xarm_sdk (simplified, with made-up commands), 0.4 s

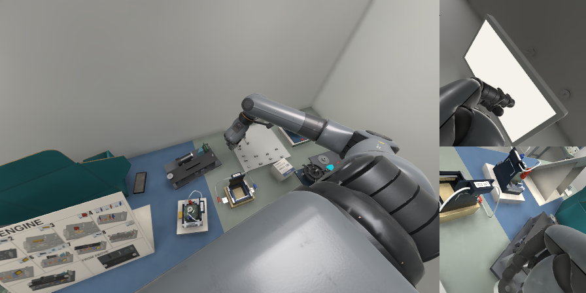R 468 -316 971, 17 -5 -98, -18 98 -8, 10, tips 16 26 123, 25 61 125, 6 44 66, -13 40 59. L 368 298 1714, 26 -60 76, -39 -78 -48, 96, tips 17 13 122, 29 -106 123, 6 -107 125, -18 -107 121. Base. Head -30 54. Camera 113 -36 1576, 51 -29 -81, -50 -87 0
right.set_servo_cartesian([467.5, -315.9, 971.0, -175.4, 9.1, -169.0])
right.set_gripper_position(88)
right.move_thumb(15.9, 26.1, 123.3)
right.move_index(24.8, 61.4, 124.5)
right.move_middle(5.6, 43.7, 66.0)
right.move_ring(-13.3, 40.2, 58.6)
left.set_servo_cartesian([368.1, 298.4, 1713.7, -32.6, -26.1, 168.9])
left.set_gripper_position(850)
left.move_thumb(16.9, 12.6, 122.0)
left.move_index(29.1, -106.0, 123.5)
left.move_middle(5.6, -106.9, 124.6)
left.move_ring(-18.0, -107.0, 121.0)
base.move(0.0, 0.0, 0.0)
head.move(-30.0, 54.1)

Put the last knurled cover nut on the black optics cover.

right.set_servo_cartesian([496.8, -232.1, 981.3, -178.5, 2.0, -162.2])
right.set_gripper_position(0)
right.move_thumb(17.7, 35.7, 121.3)
right.move_index(23.9, 52.0, 121.5)
right.move_middle(5.6, 44.7, 63.6)
right.move_ring(-13.3, 41.2, 57.5)
left.set_servo_cartesian([368.6, 298.0, 1713.7, -32.7, -26.1, 169.0])
base.move(-0.1, 0.0, 0.0)
